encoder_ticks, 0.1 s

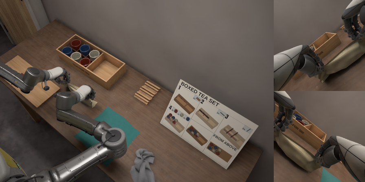R joints 78 33 -84 118 29 -87 100, 617 51 98, 20 3 -98, 97 12 20, 0, tips 18 47 133, 25 60 135, 7 58 134, -11 55 131. L joints 76 76 -97 133 21 -60 98, 608 232 98, 20 -2 -98, -98 7 -20, 0, tips 18 -45 133, 25 -60 136, 6 -59 135, -11 -54 132. Torso joints 635. Base. Camera 220 -686 1300, 42 38 -83, 65 -76 -2
2937,2422,1088,3391,2374,1059,3188,0,18,47,133,25,60,135,7,58,134,-11,55,131,2918,2911,945,3564,2289,1364,3168,0,18,-45,133,25,-60,136,6,-59,135,-11,-54,132,635,0,0,2048

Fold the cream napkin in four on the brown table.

2920,2415,1070,3409,2329,1040,3209,0,18,54,130,23,52,132,6,57,134,-11,55,131,2885,2910,945,3577,2231,1350,3193,0,19,-55,129,24,-52,133,6,-56,133,-11,-54,132,635,0,0,2048
